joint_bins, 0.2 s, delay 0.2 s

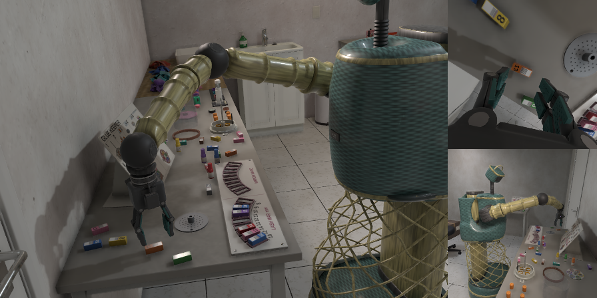R joints 109 -4 61 65 122 74 135, 825 234 870, -1 0 -100, -97 -24 1, 61. Torso joints 518. Base. Camera 790 1151 1449, -17 -91 -38, -97 22 -9

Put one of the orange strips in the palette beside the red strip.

126 127 127 126 129 129 129 138 128 128 128 128
